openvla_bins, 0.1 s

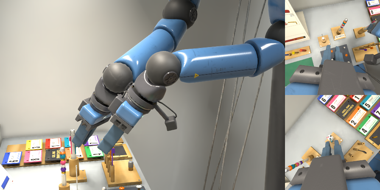R -169 122 1210, -48 74 47, 48 -22 85, 14. L -82 114 1012, -57 76 33, 23 -24 94, 14. Base. Camera 531, 0 -97 -24

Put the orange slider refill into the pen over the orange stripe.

130 127 127 128 128 128 38 128 128 128 128 128 128 38 128 128 128
